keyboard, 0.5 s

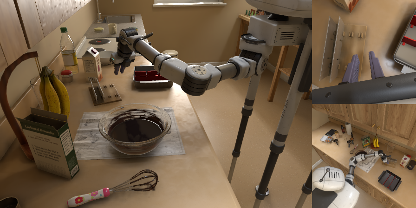R -189 437 1058, -32 87 38, 76 0 65, 22. Base. Camera 559, 0 51 86, 100 1 0

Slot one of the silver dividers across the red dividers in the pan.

> a62 r9 s59 e17
